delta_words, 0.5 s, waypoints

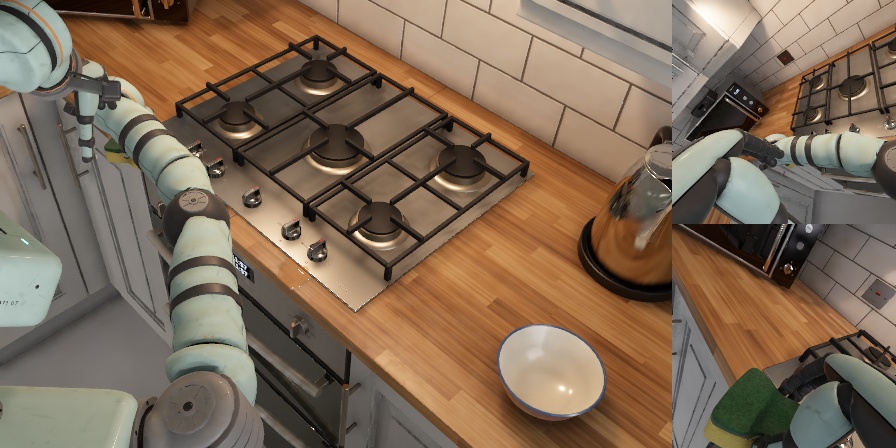R -344 873 1040, -23 97 9, 36 0 93, 37, tips 12 12 105, 18 61 106, 3 62 106. L -270 556 692, 0 100 0, -2 0 -100, 81, tips 13 10 103, 18 -89 104, 3 -90 105. Camera 1827, 2 72 70, 100 -3 0

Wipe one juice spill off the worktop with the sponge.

R right 10 down 23 near 1 close 15t500508500i500495499m500496499 L right 0 tipaway 0
